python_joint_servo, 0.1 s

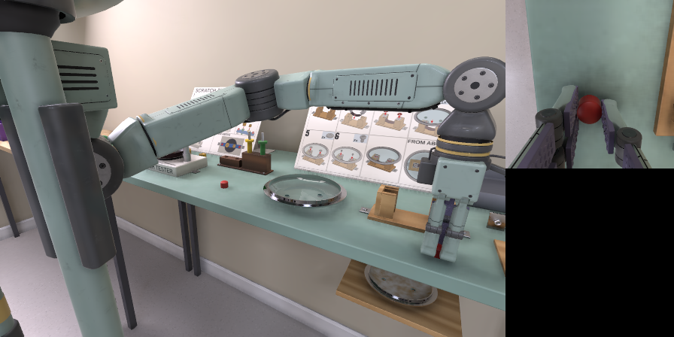R joints 35 107 92 78 73 91 -9, 381 -571 24, 0 0 -100, 97 -24 0, 20. Torso joints 612. Base. Camera -67 -413 274, 89 33 -31, 34 -94 -2
arm.servo_j([0.610, 1.863, 1.614, 1.363, 1.277, 1.590, -0.151])
arm.gripper.move(0.020)
torso.move(0.612)
base.move(0.000, 0.000, 0.000)

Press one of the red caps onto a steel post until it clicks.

arm.servo_j([0.609, 1.868, 1.610, 1.361, 1.272, 1.596, -0.150])
arm.gripper.move(0.009)
